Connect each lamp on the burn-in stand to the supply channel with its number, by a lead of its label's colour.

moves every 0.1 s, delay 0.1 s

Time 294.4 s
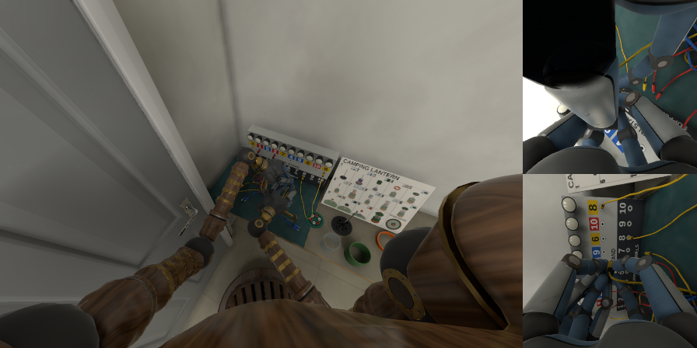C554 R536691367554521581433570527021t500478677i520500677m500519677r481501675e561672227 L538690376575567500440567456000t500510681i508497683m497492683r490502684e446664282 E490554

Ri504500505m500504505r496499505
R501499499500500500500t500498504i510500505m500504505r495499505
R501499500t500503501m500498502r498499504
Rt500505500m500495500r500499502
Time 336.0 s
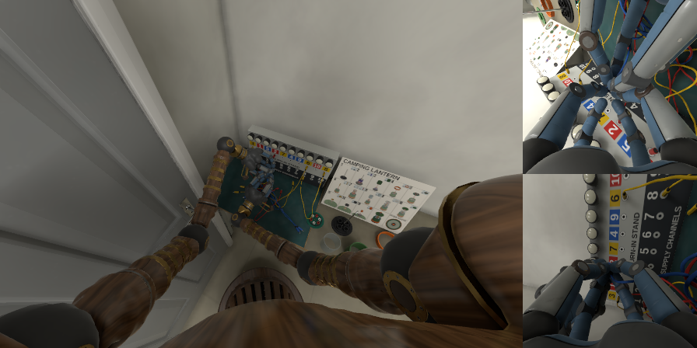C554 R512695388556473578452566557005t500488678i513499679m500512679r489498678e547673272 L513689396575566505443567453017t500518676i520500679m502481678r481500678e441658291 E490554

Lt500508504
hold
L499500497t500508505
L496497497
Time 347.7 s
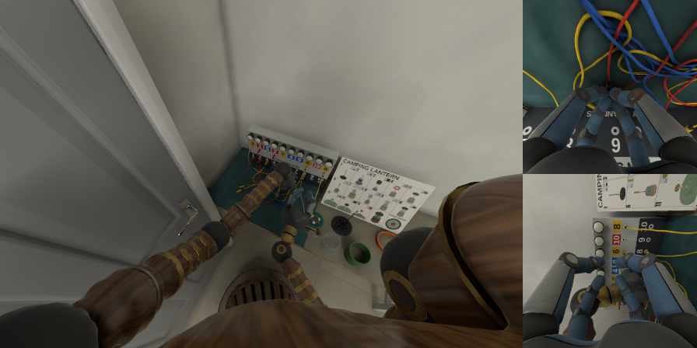C554 R552681351543500590436571531035t500472679i527500679m500527679r472500679e571659199 L538729397516593534408527472003t500512681i515497682m499489680r484500680e460655294 E490554

Lt500477487i469502478m501527481r528500482
Li470502478
Lt500479486i470503478m501525481r527499482
Lt500479486i469504478m501525481r527499482
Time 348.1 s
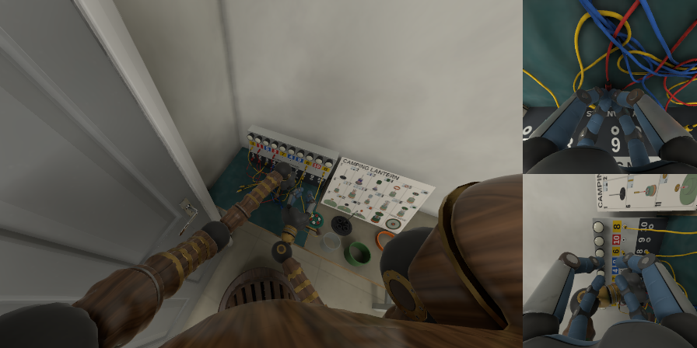C554 R552681351543500590436571531035t500472679i527500679m500527679r472500679e571660199 L538729398516593534408527472000t500509679i513496681m499493678r488501678e460655294 E490554

Lt500478486i468504477m501526481r528499481
Lt500478485i467504476m501527480r529499480
Lt500477485i466504475m501528479r529499479
Lt500476484i465504474m501529478r530499478
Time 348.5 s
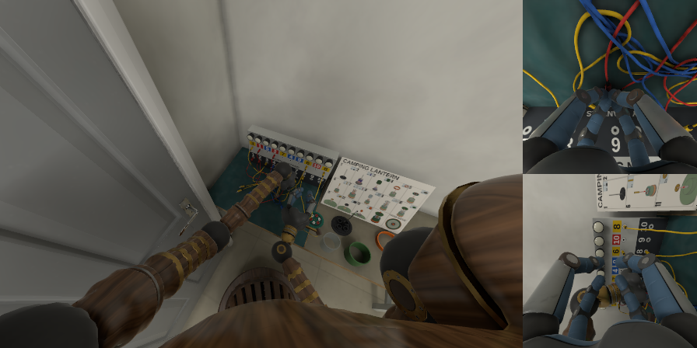C554 R552681351543500590436571531035t500472679i527500679m500527679r472500679e571660199 L538729398516593534408527472000t500509679i513496680m499494677r488501678e460655294 E490554

Lt500476483i464504473m501530477r531499477
Lt500475483i463504472m501531476r532499477
Lt500474482i462505471m501531475r533499475
Li461505470m501532474r534499475
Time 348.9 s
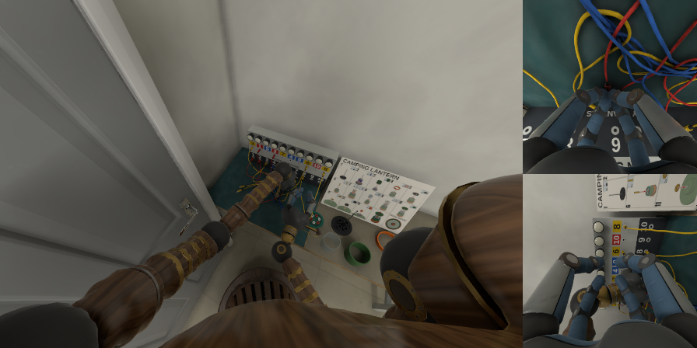C554 R552681351543500590436571531035t500472679i527500679m500527679r472500679e571659199 L538729398516593534408527472000t500508679i512495680m499494677r488501678e460655294 E490554

Lt500473481i461505469m501533473r535499474
Lt500472480i460505467m501534471r536499472
Li459505466r536499471
Lt500471479i458505466m501536470r537499471
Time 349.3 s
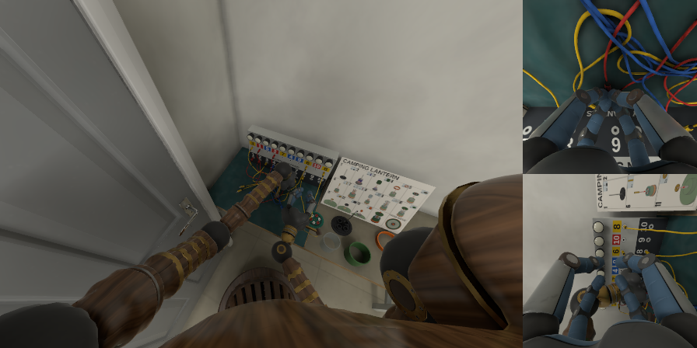C554 R552681351543500590436571531035t500472679i527500679m500527679r472500679e571659199 L538729398516593534408527472000t500508679i512495680m499494677r488501678e460655294 E490554

Lt500471478i457505464m501536469r538499469
Lt500470477i457505463m501537467r539499468
Lt500469477i456505462m501538467r540499467
L499498499t500469476i455505461m501538465r540499466
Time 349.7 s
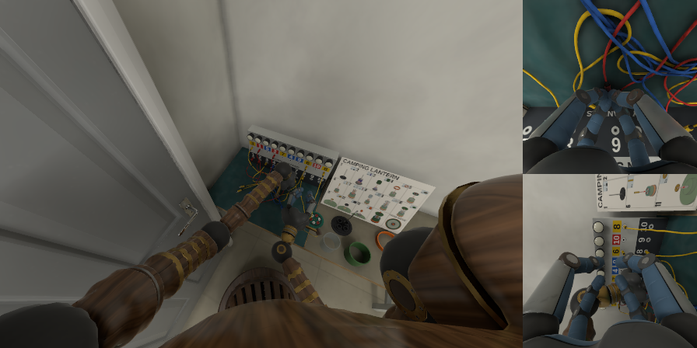C554 R552681351543500590436571531035t500472679i527500679m500527679r472500679e571659199 L538729398516593534408527472000t500508679i512495680m499494677r488501677e460655294 E490554

L499494498t500468475i454505460m501539464r541499465
L497487496500500499500t500472479i459505466m501535470r537499471
L495480495499500498500t500477484i465505474m501528478r530499478
L490473492497500495500t500475483i463505472m501530476r532499476
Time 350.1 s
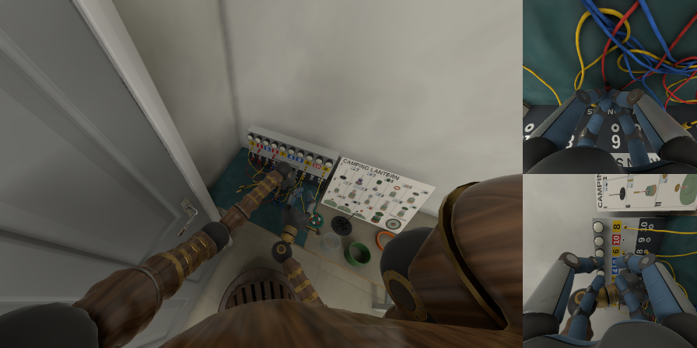C554 R552681351543500590436571530035t500472679i527500679m500527679r472500679e571659199 L538726397517593534408527472000t500508679i512495680m499494677r488501678e459656293 E490554

L486469489495500492500t500472480i459505467m501534472r536499472
R495500500 L481467488494501489500t500469477i456505462m501538467r540499467
R489501502 L479466487492501486500t500468475i454505460m501539465r541499465
R481502505 L481469488491501485500
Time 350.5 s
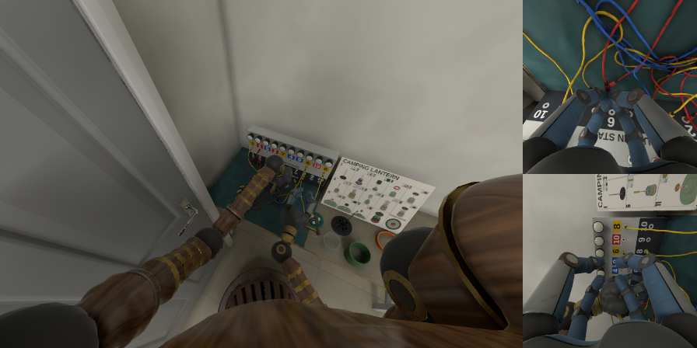C554 R551681351543500590436571530035t500472679i527500679m500527679r472500679e571660199 L532713393528592528412536470000t500508679i512495680m499494677r488502678e453660288 E490554

R475503508 L483472491491502484500
R467504511500501500500e483513523 L487476494491502484500
R460505513 L490480495490502484500
R456505514500501500500 L492481496490502484500
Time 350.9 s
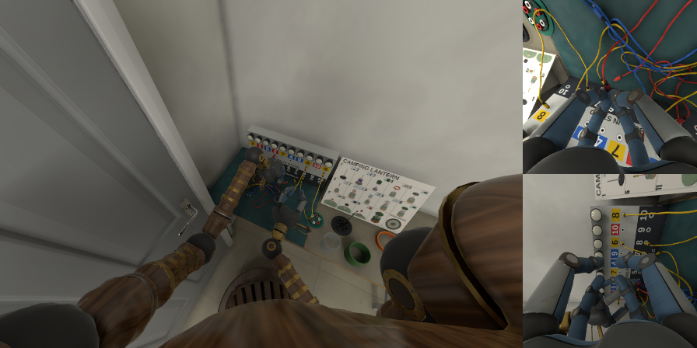C554 R540683355544500590437571531035t500472679i527500679m500527679r472500679e566664207 L526701388549586516421551466000t500508679i512494680m499494677r488502677e447662285 E490554

R457505514500501500500 L492482497491501484500
R462505512 L494484497492501485500
R469504510 L495486497493501488500
R477502507500500501500 L496489498495501491500
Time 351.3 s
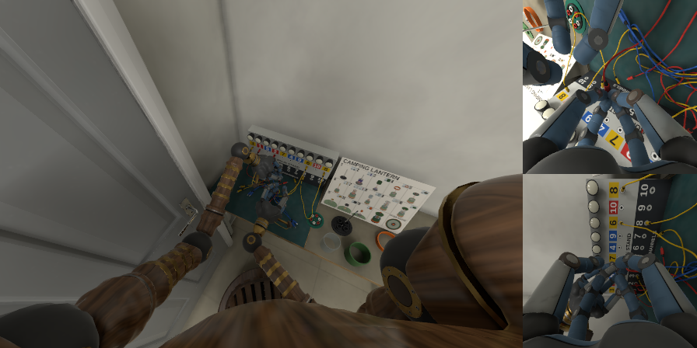C554 R522686361546499589438571533035t500472679i527500679m500527679r472500679e560670222 L524693386568573505434564460000t500508679i512494680m499494677r488502677e444662286 E490554

R485501504 L497493498496501494500
R492500502499500500500 L499496498498501497500
hold
R500499499500500500500
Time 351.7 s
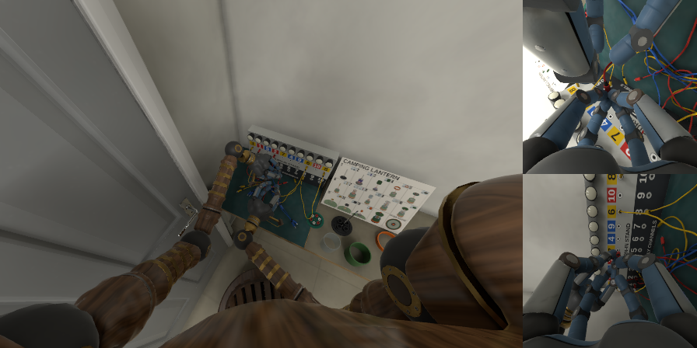C554 R515687363546500589438571533035t500472679i527500679m500527679r472500679e557672230 L523690386575566500440567457000t500508679i512494680m499494677r488502677e443661287 E490554

hold
hold
R500500499
Lr541498465
R501500499 L501499499
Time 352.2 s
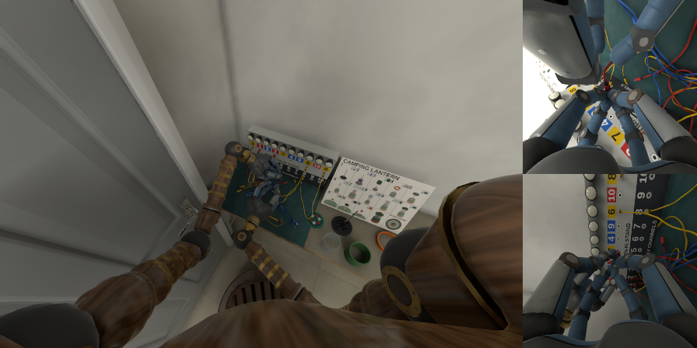C554 R515687363546500589438571533035t500472679i527500679m500527679r472500679e557673230 L523690386575566500440567457000t500508679i512494680m499494677r488502677e443661287 E490554

hold
hold
hold
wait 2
R502499502498498499500
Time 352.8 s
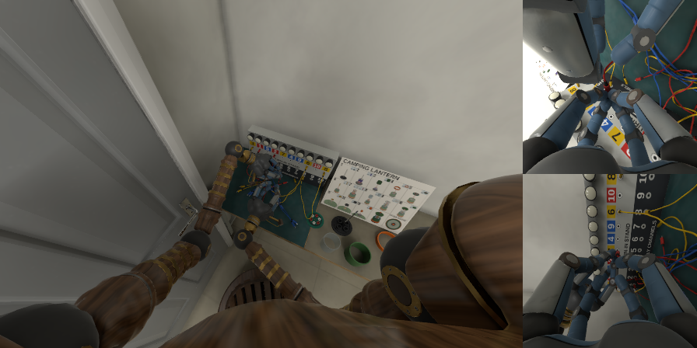C554 R515687363546500589438571532035t500472679i527500679m500527679r472500679e557672230 L523690386575566500440567457000t500508679i512494680m499494677r488502677e443661287 E490554

R505498505495496497500
R508497508492494495500
R510497510490492494500
R512498512490492495500
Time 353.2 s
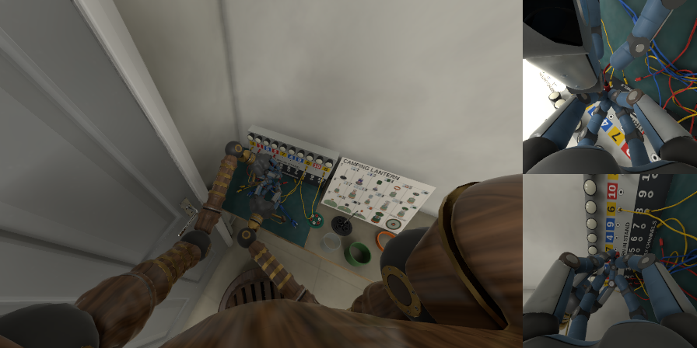C554 R517687366541505591439576524035t500472679i527500679m500527679r472500679e558672226 L523690386575566500440567457000t500508679i512494680m499494677r488502677e443661287 E490554

R511500512491492495500t500501499i498500499m500498499r501500499 L500500499
R509504512495495497500t500501500i499500500m500499500r501500500
R508509511498498499500t500503500i497500500m500497500r502500500
R507510511499499499500t500502499i496500498m500496498r503500499
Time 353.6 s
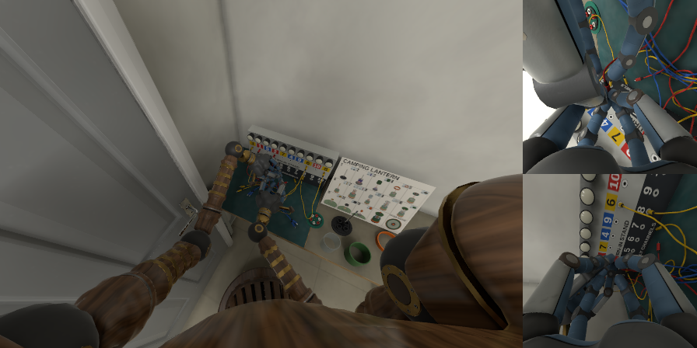C554 R521687372532514594443582508033t500473678i526500679m500526679r473500678e559670222 L523690386575566500440567457000t500508679i512494680m499494677r488502677e443661287 E490554

R505507511t500509496i486500493m500486493r513500494
R504504508t500501500i499500500m500499500r501500500
R502503505t500506497i492500496m500491496r508500496 Li455506460
R501501502t500512494i483500491m500483491r517500491
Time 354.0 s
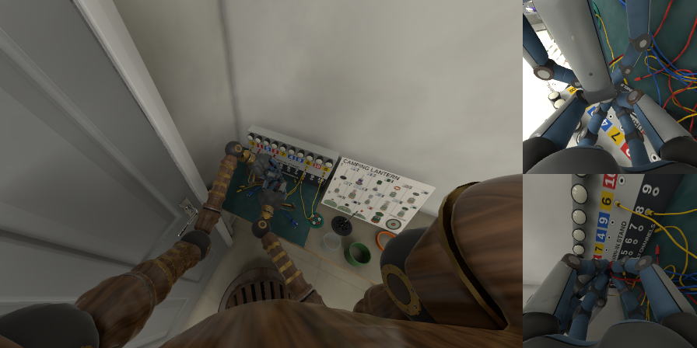C554 R524691377532514594444582507019t500479677i518500675m500518675r481500676e559671224 L523690386575566500440567457000t500508679i511494680m499494677r488502678e443661287 E490554

Rt500498501i502500501m500502501r498500501
Rt500503499i497500499m500497499r503500499
Rt500504498i494500497m500495497r506500497
R499498500t500511494i483500490m500483490r517500490
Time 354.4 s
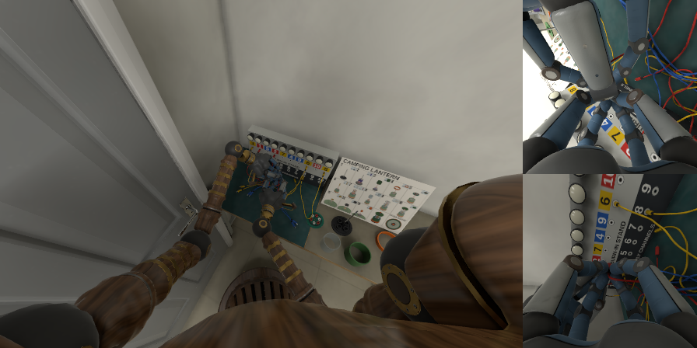C554 R524692377532514594444582506011t500483675i514500674m500513674r485500674e559671225 L523689386575566500440567457000t500508679i511494679m499494677r488502678e443661287 E490554

Rt500493505i511500506m500509506r489500506
Rt500493505i507500505m500509506r492500505
Rt500501500i494500498m500496498r505500498
Rt500511493i478500486m500479486r522500486
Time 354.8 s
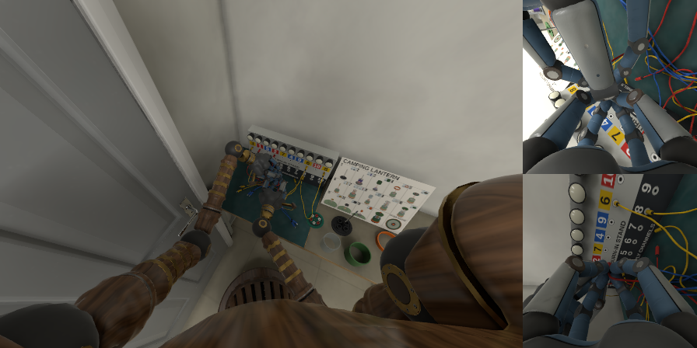C554 R524692377532515594444582506011t500484675i516500676m500515676r483500676e559671225 L523689386575566500440567457000t500508679i511494679m499494677r488502678e443661287 E490554

Rt500513491i476500483m500476483r524500484
Rt500512493i480500486m500482488r519500488
hold
hold
hold
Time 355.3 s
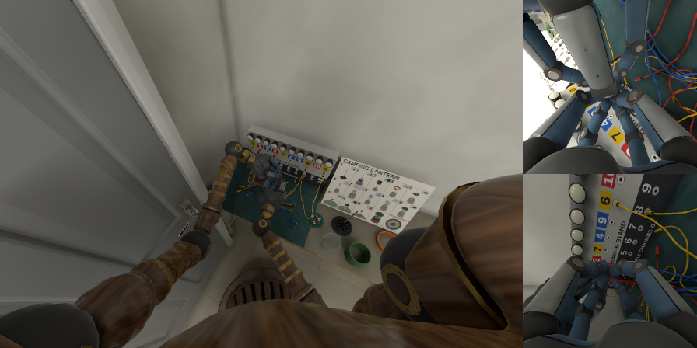C554 R524692378532514594444582506001t500488674i510500673m500508673r491500673e559671225 L523690386575566500440567457000t500508679i511494679m499494677r488502678e443661287 E490554

Ri480500486m500482487
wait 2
Lt500472478i459505465m501535469r538498469
Lt500487489i477504482m501517486r521498485
Lt500506498i500504496m502494499r500498498
Lt500512501i509504500m502485503r492498502
Lr492498502
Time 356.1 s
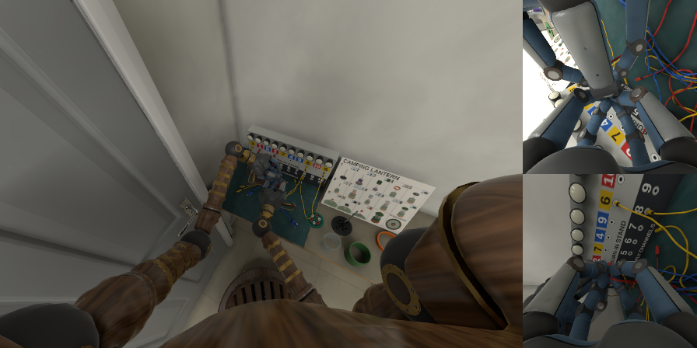C554 R524692378532514594444582506001t500488674i510500673m500508673r491500673e559671225 L523690386575566500440567457000t500512677i513494678m498492675r486502677e443661287 E490554

hold
Li508505503
Li509506503r499500500
Li510506504
Li511507504
L498499497500500500500i512508505
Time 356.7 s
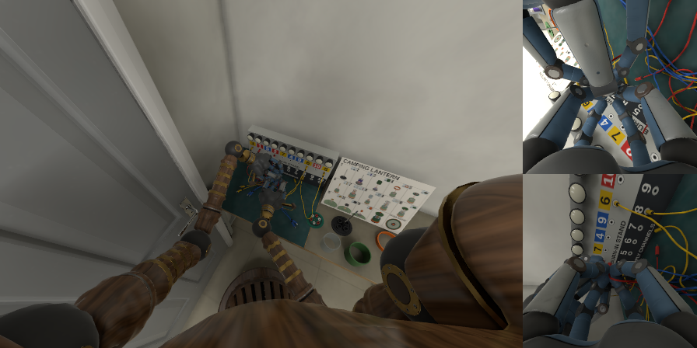C554 R524692377532514594444582506000t500488674i510501673m500508673r491500673e559671225 L523689386575566500440567457021t500520679i516496676m500479679r479500679e443661287 E490554

L496497497i512508505
L492493497i512508505
L488488498501500501500i511508505
L486485499503500504500r501500500
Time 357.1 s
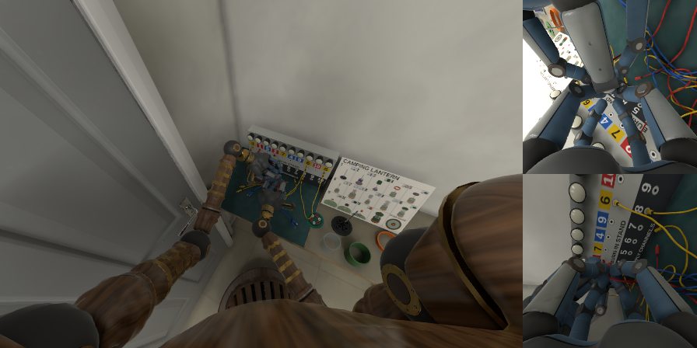C554 R523692377531514594444582506000t500488673i510501673m500508673r491500673e559671225 L521688386575566500440567456021t500520679i521498679m500479679r479500679e442661287 E490554

Rt500510495i482499489m500485490r515500490 L487484500506499507500i504504502
Rt500506497i488499493m500490494r510500494 L489484500508498510500i500502500
L492485500509498512500i495498498
R503499497t500507496i487500492m500489493r511500493 L494485501509498513500t500499500i492495497m500501500r501500500
